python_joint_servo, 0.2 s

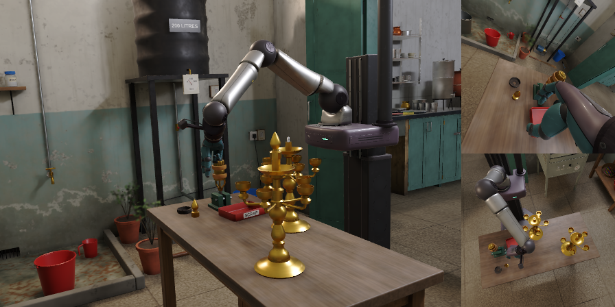R joints -1 59 28 71 124 -83 -31, 611 44 187, 8 -2 -100, -25 -97 0, 53, tips 15 13 125, 24 81 126, 6 81 125, -10 40 66, -21 39 60. Torso joints 736. Base. Camera 1010 1392 462, -34 -93 -15, -94 35 -5
arm.servo_j([-0.014, 1.037, 0.480, 1.242, 2.163, -1.452, -0.545])
arm.gripper.move(0.053)
arm.move_thumb(0.015, 0.013, 0.125)
arm.move_index(0.024, 0.081, 0.126)
arm.move_middle(0.006, 0.081, 0.125)
arm.move_ring(-0.010, 0.040, 0.066)
arm.move_little(-0.021, 0.039, 0.060)
torso.move(0.736)
base.move(0.000, 0.000, 0.000)

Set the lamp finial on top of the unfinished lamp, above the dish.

arm.servo_j([0.055, 1.176, 0.447, 1.082, 2.208, -1.489, -0.559])
